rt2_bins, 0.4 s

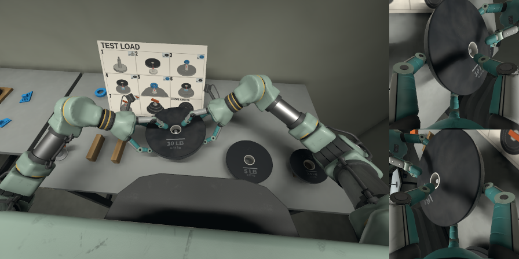R 446 34 114, -19 72 -66, 17 -64 -75, 84, tips 0 -50 146, 44 25 147, -44 25 147. L 409 168 115, 18 -72 -67, 18 -64 75, 84, tips 0 50 147, 44 -24 147, -43 -24 147. Base. Head 5 56. Camera 101 8 625, 55 4 -83, 8 -100 0

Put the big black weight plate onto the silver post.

0 127 127 96 128 128 128 130 128 128 128 128 128 128 128 129 128 128 128 96 128 128 129 131 128 128 128 128 128 128 128 127 127 128 128 128 128 128
